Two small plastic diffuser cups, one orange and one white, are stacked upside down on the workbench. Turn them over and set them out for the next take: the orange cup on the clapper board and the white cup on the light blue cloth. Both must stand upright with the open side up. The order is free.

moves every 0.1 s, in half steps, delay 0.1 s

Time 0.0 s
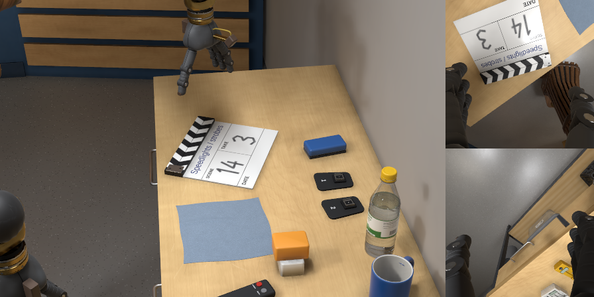C535 R417725450500600500564500577126t500425645i523574647m500574647r477574647e355695502 L484718637500600500436500423126t500576645i523426647m500426647r477426647e435650706

hold
Li500498499r500498499
Li500490495r500490495
Li500486493r500486493
Li500480489r500480489
Li500485491r500485491
Li500487491r500487491
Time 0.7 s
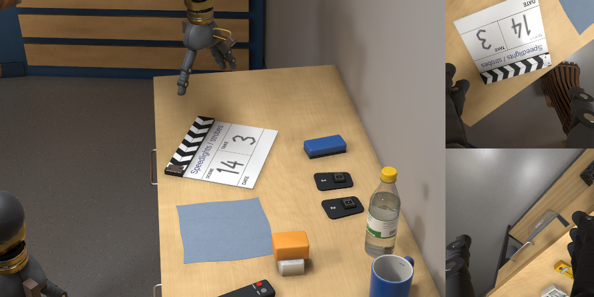C535 R417725450500600500564500577126t500425645i523574647m500574647r477574647e355695502 L484718637500600500436500423126t500576645i523408638m500426647r477408638e435650706

Li500492493r500492493
Li500494495r500494495
Lt500499500m500501500
L500500500500482500500t500491500m500509500
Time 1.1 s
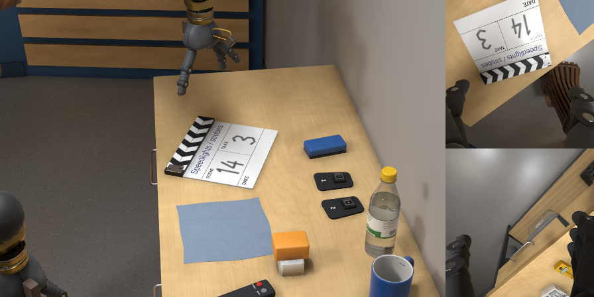C535 R417725450500600500564500577126t500425645i523574647m500574647r477574647e355695502 L484718637500600500436500423126t500576645i523398629m500426647r477398629e435650706

L500500500500456500500t500496501i500501500m500505501r500501500
L500498500500432500500t500494502i500504503m500509503r500504503e498498500
L498498502500412500500t500497499i500500499m500504499r500500499
L498500502500400500500t500497499i500498499m500502499r500498499
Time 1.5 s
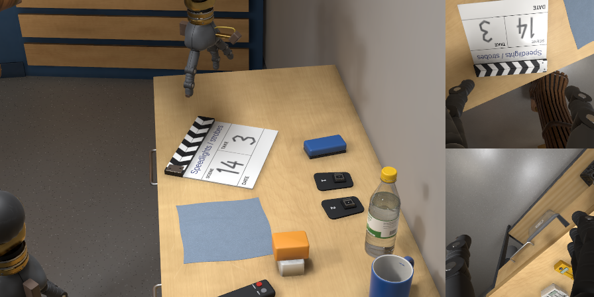C535 R417725450500600500564500577126t500425645i523574647m500574647r477574647e355695502 L484718637500600500471500404117t500570646i523400631m500434648r477400631e435649706

R498498500 L498500500500398500500m500500498e498512498
L500498500500398500500t500501500m500499500
L500498500500398500500t500497501i500503502m500507501r500503502
L503508496496412501500t500499500i500501500m500501500r500501500
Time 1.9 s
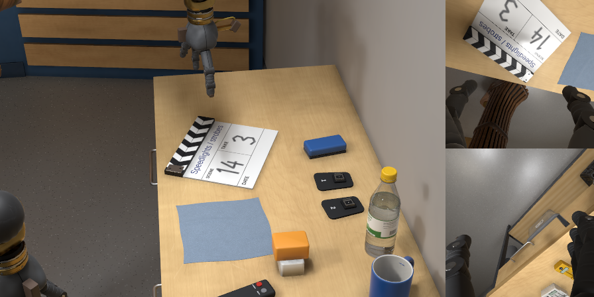C535 R417725450500600500564500577126t500425645i523574647m500574647r477574647e355695502 L484718636500600500546500411114t500568645i523397629m500436647r477397629e434652706

L514526482483448503500t500496501i500502501m500506501r500502501
L522542470471478501500t500499499i500498499m500497499r500498499
L525548464465490500500i500499500r500499500
L523546464464490499500i500499499r500499499
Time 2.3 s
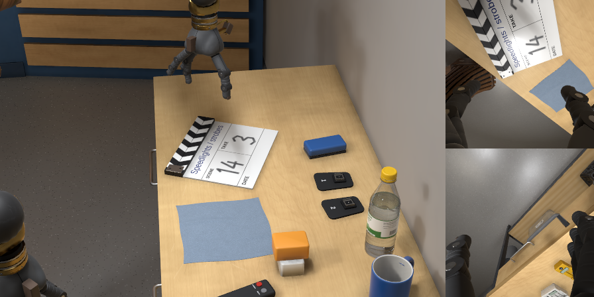C535 R417725450500600500564500577126t500425645i523574647m500574647r477574647e355695502 L488725632500599485574490434108t500565646i523398629m500439647r477398629e433658706

L523544464464490497500
L522540468464490497500r500499499
L516538468464488497500r500498498
L512534472464488495500i500498498
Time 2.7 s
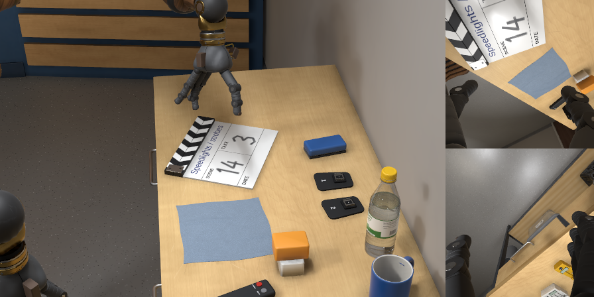C535 R417725450500600500564500577126t500425645i523574647m500574647r477574647e355695502 L492734623503591458579473445110t500565645i523401633m500437647r477400632e431665707

L507528473464488495500r500496497
L505522474464486495500i500498498
L504518480465484493500i500495496r500497497
L501514484467482494500r500499499
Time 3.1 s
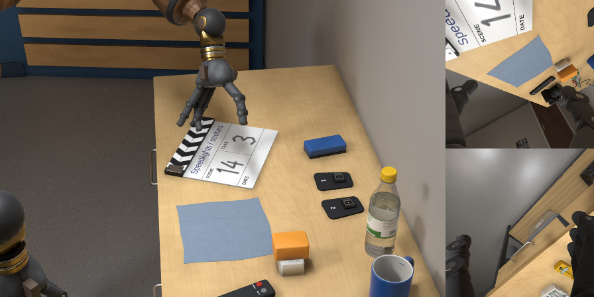C535 R417725450500600500564500577126t500425645i523574647m500574647r477574647e355695502 L494740617511576436583457463111t500565645i523403634m500437647r477398629e429664709

L495512483469482494500i500494494
L492504480469480494500i500497497
L496490477471476492500i500497497
L499482473475476493500
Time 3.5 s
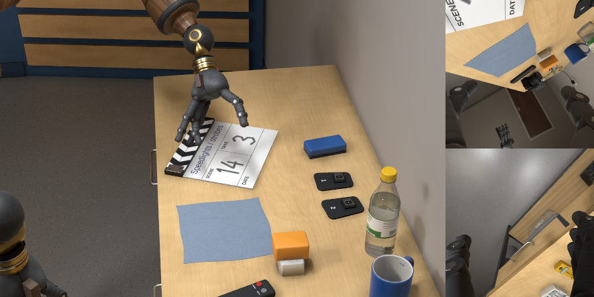C535 R417725450500600500564500577126t500425645i523574647m500574647r477574647e355695502 L494741613525558422584448488111t500565645i523400632m500437647r477397629e427664711

L495482473481478494500
L491482472484478497500
L489480471485478501500
L490476468487478502500
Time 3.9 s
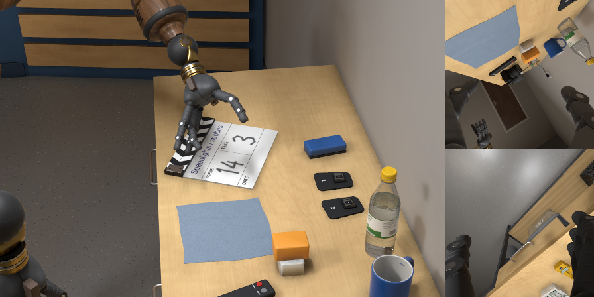C535 R417725450500600500564500577126t500425645i523574647m500574647r477574647e355694502 L493737606540546421583445510111t500565645i523400631m500437647r477397629e423668712

L497478471491480502500e486534499
L504482476495484505500e482542497
L506486477497486507500e479552494
R500500502 L507486473498486510500
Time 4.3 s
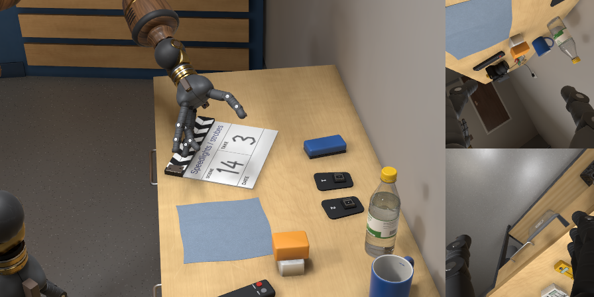C535 R417725450500600500564500577126t500425645i523574647m500574647r477574647e355695502 L493733602549543424582447523111t500565645i523400631m500437647r477397629e421674712

L509482465498488510500
L510478459496494509500
L514478458496496511500
L518478457496496511500
